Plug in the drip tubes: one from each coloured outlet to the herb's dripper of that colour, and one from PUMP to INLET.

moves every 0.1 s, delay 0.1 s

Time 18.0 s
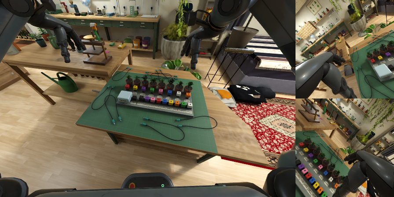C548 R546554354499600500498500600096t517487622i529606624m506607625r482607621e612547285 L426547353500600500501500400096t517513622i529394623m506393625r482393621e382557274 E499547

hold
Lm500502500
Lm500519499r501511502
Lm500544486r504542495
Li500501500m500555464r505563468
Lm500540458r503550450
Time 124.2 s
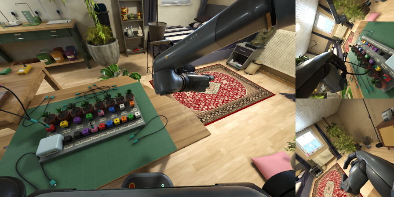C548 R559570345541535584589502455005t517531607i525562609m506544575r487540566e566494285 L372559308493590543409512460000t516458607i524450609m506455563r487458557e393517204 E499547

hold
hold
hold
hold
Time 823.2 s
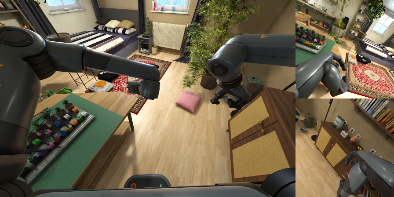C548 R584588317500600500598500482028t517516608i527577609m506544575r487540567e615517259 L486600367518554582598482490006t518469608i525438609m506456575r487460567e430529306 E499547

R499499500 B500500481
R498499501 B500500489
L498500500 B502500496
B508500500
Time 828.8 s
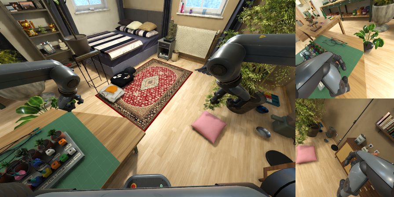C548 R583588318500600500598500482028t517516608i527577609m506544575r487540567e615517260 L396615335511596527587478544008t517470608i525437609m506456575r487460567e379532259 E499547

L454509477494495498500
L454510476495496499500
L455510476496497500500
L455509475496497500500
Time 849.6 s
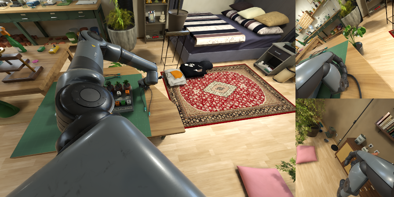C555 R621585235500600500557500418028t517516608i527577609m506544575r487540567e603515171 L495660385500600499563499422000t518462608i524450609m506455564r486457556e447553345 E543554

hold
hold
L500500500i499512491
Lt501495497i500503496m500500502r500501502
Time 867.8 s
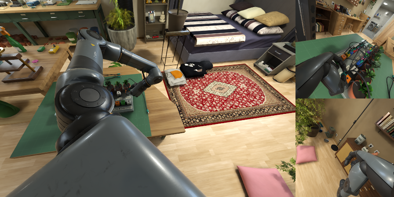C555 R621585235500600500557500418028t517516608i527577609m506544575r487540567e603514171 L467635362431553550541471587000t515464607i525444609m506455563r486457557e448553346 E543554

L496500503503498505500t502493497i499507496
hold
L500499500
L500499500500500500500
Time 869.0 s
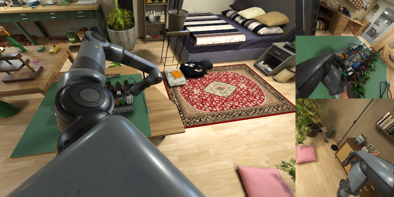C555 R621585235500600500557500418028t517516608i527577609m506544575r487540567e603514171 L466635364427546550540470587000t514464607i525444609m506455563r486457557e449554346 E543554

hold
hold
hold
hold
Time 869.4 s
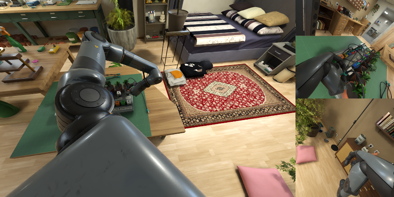C555 R621585235500600500557500418028t517516608i527577609m506544575r487540567e603514171 L466635364427546550540470587000t514464607i525444609m506455563r486457557e449554346 E543554

hold
hold
hold
hold
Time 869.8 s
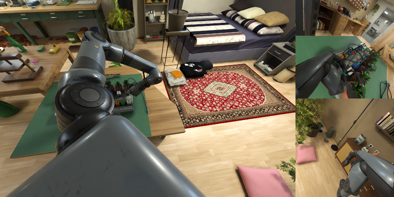C555 R621585235500600500557500418028t517516608i527577609m506544575r487540567e603514171 L466635364427546550540470587000t514464607i525444609m506455563r486457557e449554346 E543554

L493503503501501505500
L487506505502501510500e509504502
L490507504502501507500e509503502
L496507502e506501501
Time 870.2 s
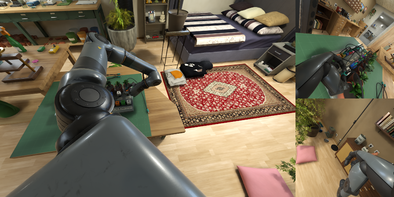C555 R621585235500600500557500418028t517516608i527577609m506544575r487540567e603514171 L462636365423538552544472586000t514464606i525444609m506455563r486457557e452556346 E543554

Le505500501
hold
L501500500
hold
hold
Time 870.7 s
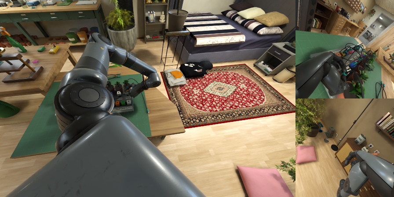C555 R621586235500600500557500418028t517516608i527577609m506544575r487540567e603515172 L462638365423538552544472585000t514464606i525444609m506455563r486457557e453556347 E543554

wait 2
L500497500499500501500
L500495500
L500498500
L500503500
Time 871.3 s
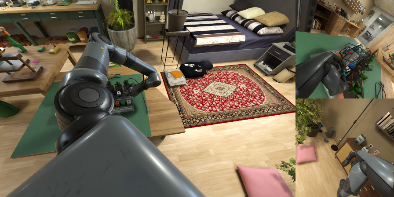C555 R621586235500600500557500418028t517516608i527577609m506544575r487540567e603514172 L462637365423538551544473586000t514464606i525444609m506455563r486457557e453556347 E543554

L500506500
L500506500
L500506500
L500506500
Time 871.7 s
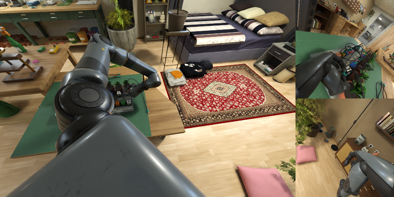C555 R621586235500600500557500418028t517516608i527577609m506544575r487540567e603514172 L462639365423538551544473586000t514464606i525444609m506455563r486457557e454557347 E543554

L500505500
L500505500
Li499508496
Lt503491496i499509495
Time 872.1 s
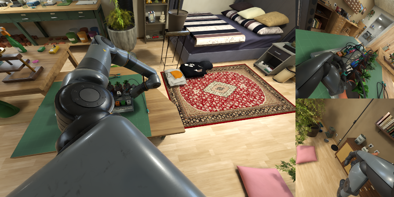C555 R621586235500600500557500418028t517516608i527577609m506544575r487540567e603515172 L462641366423538551544473586000t515464606i525444609m506455563r486457557e455559347 E543554

L499503501t503489495i499511493
Lt503487494i499512492
Lt504486493i499514491
L499504500t505481490i499518488
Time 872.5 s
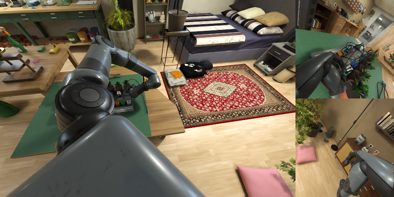C555 R621586235500600500557500418028t517516608i527577609m506544575r487540567e603515172 L462641366423538551544473586000t515464606i525444609m506455563r486457557e455559347 E543554

L499506500t505481489i499518487
L500507500t505480489i498519487
L499507499
hold
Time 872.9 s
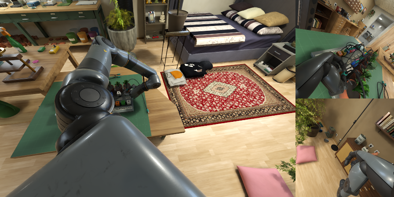C555 R621586235500600500557500418028t517516608i527577609m506544575r487540567e603515172 L462642366423538551544473586000t514464606i525445609m506455563r486457557e455559347 E543554

hold
hold
L499505499t507474484i498523481
L499507499t507473483i498524480
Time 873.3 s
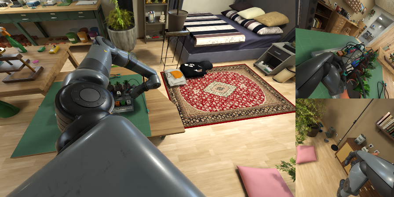C555 R621586235500600500557500418028t517516608i527577609m506544575r487540567e603515172 L462642366423538552544473586000t514464606i525445609m506455563r486457557e455559347 E543554

L499509498t508473482i498524479
L499510498t509473483i498524478
L499512498
L500513497
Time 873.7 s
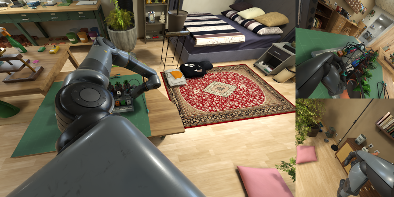C555 R621586235500600500557501418028t517516608i527577609m506544575r487540567e603515172 L462643366423537552544472586000t513464606i525445609m506455563r486457557e455560348 E543554

L500513497
R499499502 L501511498
hold
R500500501
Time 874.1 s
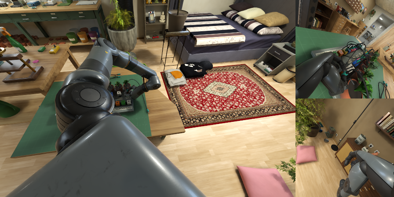C555 R621586235500600500557500418028t517516608i527577609m506544575r487540567e603515172 L462644366423537551544472586000t515465607i525445609m506455563r486457557e456561348 E543554

L502509498499501500500
Lt506478488i499520485
L501505499t502492497i500508496
L501501500499500500500t500501500i500499500
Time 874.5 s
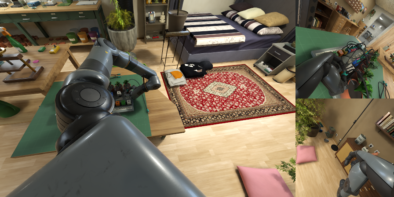C555 R621586235500600500557500418028t517516608i527577609m506544575r487540567e603515172 L462644366423537552544472585000t515465607i525445610m506455563r486457557e456560348 E543554

Lt500501500
L500501500t500502500i500498500
L501499499t500503500i500498500
L502498498t500505500i500495499m500500502r500501501
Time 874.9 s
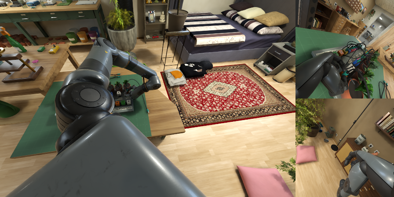C555 R621586235500600500557500418028t517516608i527577609m506544575r487540567e603515171 L462644365423538552544473586002t515467607i525442610m506455563r486457557e456560347 E543554

R500500501 L506496496t501504500m500501506r500502505
L510493494t502501500m500502507r500503506
R500500500 L514487492m500501507r500502507e508491502
L514483491m500500505r500501505e512485503
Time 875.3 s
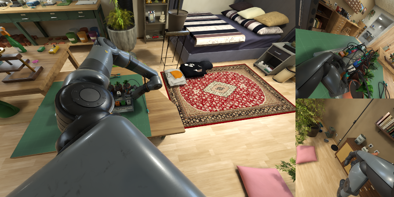C555 R621586235500600500557500418028t517516608i527577609m506544575r487540567e603514171 L466641363423538552544473586006t516470607i525438609m506457570r487459562e457558347 E543554

L510487493m500499504e509488502
Lr500500502
L499500500500499500500
Lt501499501
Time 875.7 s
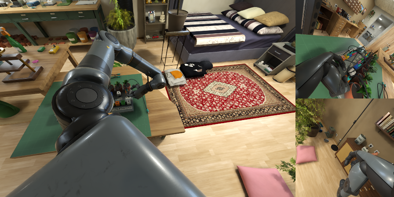C555 R621585235500600500557500418028t517516608i527577609m506544575r487540567e603515172 L469637361423538552544473586006t517470607i525438609m506456575r487460566e459555348 E543554

L500500500t500502501i500498500
L503499498498501497500t500502500
L505498496495503493500i500498500
L507498494493505489500
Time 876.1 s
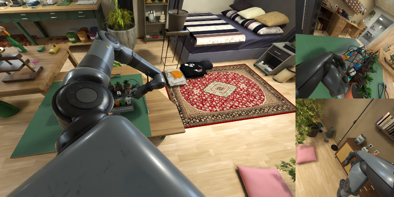C555 R621585235500600500557500418028t517516608i527577609m506544575r487540567e603515171 L469637360425541551544473586009t517471608i525436609m506456575r487460567e458554348 E543554

L508498493491506487500
L509498492490506487500
L510498492490506487500
L510498492490506487500
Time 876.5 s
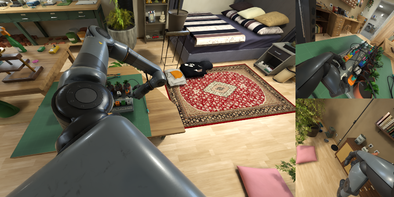C555 R621585235500600500557500418028t517516608i527577609m506544575r487540567e603515171 L474636357439561550547477585009t517471607i526436609m506456575r487460567e452549347 E543554

R500500499 L510498492489506487500
L509499492489506488500
L508499492489506488500
R500500501 L508499493488506488500
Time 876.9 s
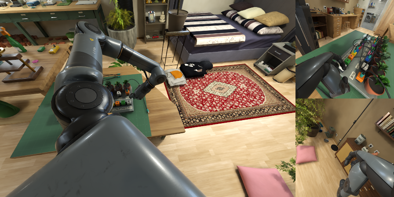C555 R621585235500600500557500418028t517516608i527577609m506544575r487540567e603515171 L478636353456579543550482584009t517471607i526435609m506456575r487460567e446546345 E543554

L508499493488505489500
L509500493488505489500
L509501492488506489500
L509501492487506489500
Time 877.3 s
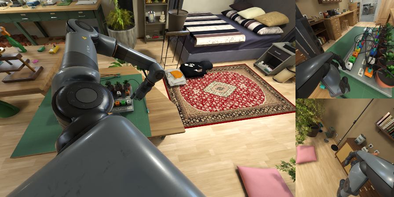C555 R621585235500600500557500418028t517516608i527577609m506544575r487540567e603515171 L483637349474592531555488583009t517471607i526435609m506456575r487460567e441545343 E543554

L508501492487506489500
L508501493487506490500
L509501493487506490500
L509502493487506490500
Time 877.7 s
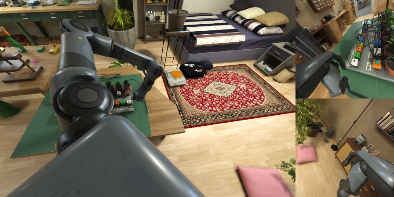C555 R621585235500600500557500418028t517516608i527577609m506544575r487540567e603515172 L487637345491599513561495579009t517471607i526435609m506456575r487460567e439545342 E543554

L508503493487506491500
L508503493486506491500
L509503493486506491500
L509504493486506492500
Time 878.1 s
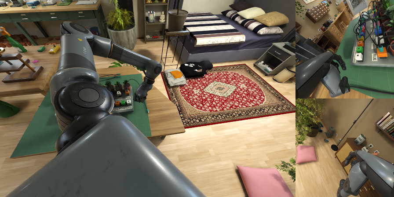C555 R621585235500600500557500418028t517516608i527577609m506544575r487540567e603515172 L491638342504600495567501575009t517471607i526435609m506456575r487460567e438546342 E543554

L509504493486506492500
L508504493486506492500
L508504493486506493500e508507504
L509505493485506493500
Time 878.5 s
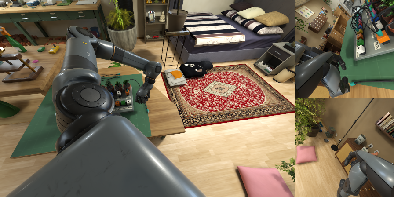C555 R621586235500600500557500418028t517516608i527577609m506544575r487540567e603514172 L496640338515594470575509566009t517471607i526435609m506456575r487460567e442551344 E543554

L509505493485506493500
L507504494488505494500
L505503496491503496500
L503502497495502498500
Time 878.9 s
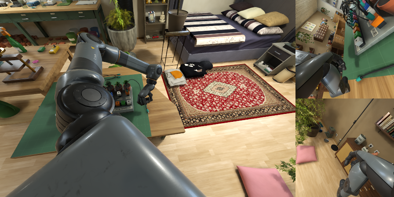C555 R621586235500600500557500418028t517516608i527577609m506544575r487540567e603515172 L499642334520584450581515557009t517471607i526435609m506456575r487460567e446556345 E543554

hold
L500499500500500500500
hold
L500501499
L502509494500499500500
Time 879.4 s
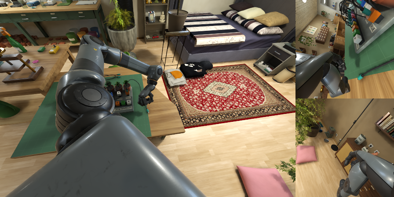C555 R621586235500600500557500418028t517516608i527577609m506544575r487540567e603515172 L500642334521582447581516556009t517471607i526435609m506456575r487460567e446557345 E543554

L504518489500498500500
L503525492
L501528497
L500526499
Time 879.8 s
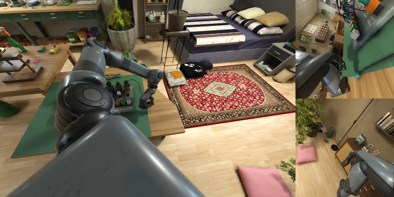C555 R621586235500600500557500418028t517516608i527577609m506544575r487540567e603515172 L501650330521582448580516557009t517471607i526435609m506456575r487460567e449563345 E543554

L500521500
L500514501
L499509500
L500505500
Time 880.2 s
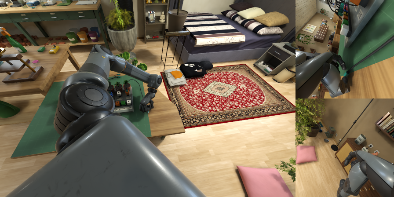C555 R621586235500600500557500418028t517516608i527577609m506544575r487540567e603515172 L501659330522582447580516558009t517471607i526435609m506456575r487460567e451567345 E543554

hold
L500501500
Lt501501501
Lt501498500i500502500
R500500500 Lt501496500i500505500
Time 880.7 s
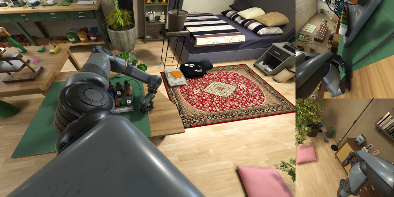C555 R621586235500600500557500418028t517516608i527577609m506544575r487540567e603515172 L501659330522582448580516558009t517471607i526436609m506456575r487460567e451567345 E543554

L500500499
Li499504500
L501500500i500504500
Lt500498500i500504500
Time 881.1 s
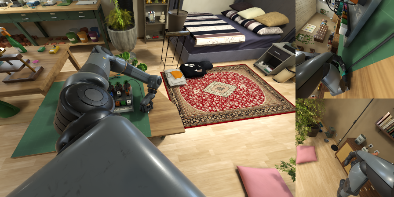C555 R621586235500600500557500418028t517516608i527577609m506544575r487540567e603515172 L501659330522582448580516558002t518467607i525441608m506456575r487460567e451567345 E543554

Lt500498500i500504500
Lt500498499i500502499
Lt501492496i499507496m500500497r500500498
Lt502486493i499512492r500500497
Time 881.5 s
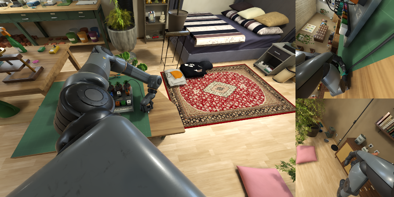C555 R621586235500600500557500418028t517516608i527577609m506544575r487540567e603515172 L501659330522582448580515558000t517466607i525443608m506456574r487460566e451567345 E543554

Lt502489494i499511493m500500497r500500497
Lt501494498i499507496m500500497r500500497
Lt502496499i500506497m500500497r500500497
Lm500500497r500500497
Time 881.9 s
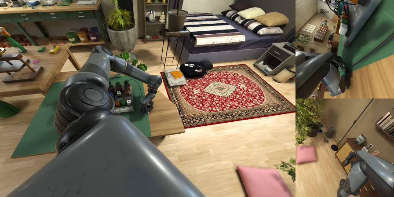C555 R621586235500600500557500418028t517516608i527577609m506544575r487540567e603515172 L501659330522582448580516558000t517466607i525443608m506456570r487460562e451567345 E543554

Lt502496498m500500497r500500497
Lt501493497i499508496m500500497r500500497
hold
Lt501493498m500500497r500499498
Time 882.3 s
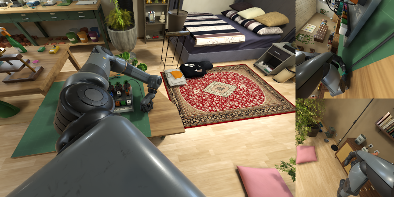C555 R621586235500600500557500418028t517516608i527577609m506544575r487540567e603515172 L501659330522582448580516558000t517466607i525443609m506456566r487460558e451567345 E543554

hold
Lt501497499i500503498m500500499r500499500
Lt500501500i500499500m500500502r500501501
hold
